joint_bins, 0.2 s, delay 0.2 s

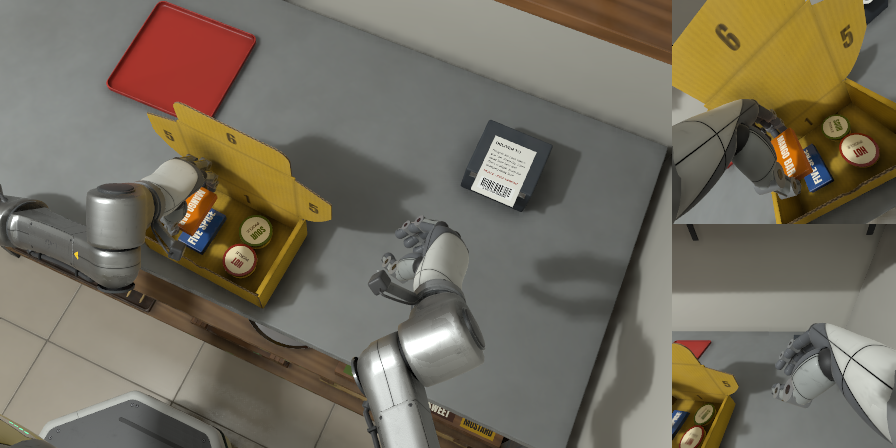R joints 63 111 -75 132 72 -23 81, 552 -395 276, 14 56 -82, 97 -25 -1, 22, tips 15 32 134, 25 70 136, 6 70 135, -11 70 131. L joints 46 12 -59 118 10 -113 70, 537 -46 111, 2 6 -100, -100 7 -2, 76, tips 11 -5 134, 25 -97 135, 7 -97 135, -11 -97 131. Torso joints 748. Base. Camera 202 -469 1253, 33 16 -93, 42 -91 -1

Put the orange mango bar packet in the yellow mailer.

128 128 128 128 128 128 128 54 128 128 128 128 128 128 128 128 128 128 128 128 128 128 128 128 128 129 128 149 128 129 128 128 128 128 128 128 128 128 128 128 128 128 128 128
